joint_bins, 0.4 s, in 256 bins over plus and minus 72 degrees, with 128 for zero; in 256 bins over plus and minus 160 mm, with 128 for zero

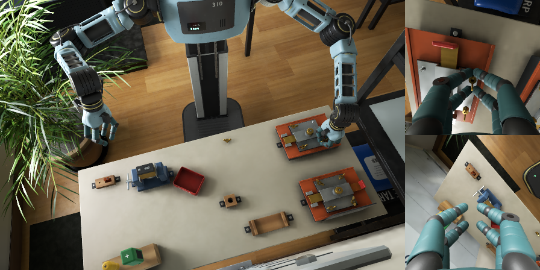R joints 57 73 -40 109 -108 98 64, 492 -394 330, 31 -12 -94, -75 58 -32, 14, tips 19 -15 131, 19 15 131, -19 15 131, -19 -15 131. L joints 47 59 -62 74 -107 75 30, 490 429 62, 0 0 -100, 95 32 0, 0, tips 19 8 131, 19 -6 131, -19 -7 131, -19 7 131. Torso joints 832. Base. Camera 925 -53 1138, -44 -2 -90, 11 99 -7

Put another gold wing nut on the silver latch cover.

128 128 128 128 128 128 128 32 128 128 128 128 128 128 128 128 128 128 128 128 129 128 127 128 129 128 108 0 128 130 129 128 125 130 128 126 130 128 131 130 128 128 128 128
